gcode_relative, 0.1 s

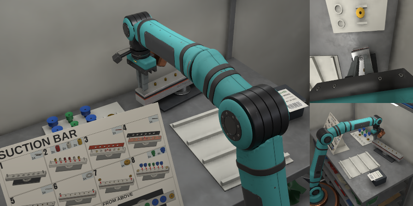R 801 -153 113, 0 0 -100, 100 -4 0, 14. Base. Camera -109 515 849, 64 -50 -59, -64 -76 -4

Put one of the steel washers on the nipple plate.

G91 G1 X0.0 Y0.5 Z-2.7 A0.0 B0.0 C0.0 S9.8
